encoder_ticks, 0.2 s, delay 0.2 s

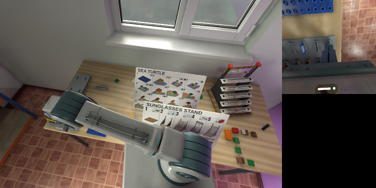R joints -72 74 -7 67 10 40 -17, 290 583 26, 0 0 -100, -98 19 0, 1. Torso joints 595. Base. Head 0 57. Camera -7 150 870, 54 0 -84, -1 -100 0
1227,2886,1971,2810,2166,2503,1856,1,595,0,0,2048,2045,2699

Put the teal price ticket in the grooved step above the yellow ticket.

1227,2876,1971,2819,2165,2504,1855,0,595,0,0,2048,2043,2699
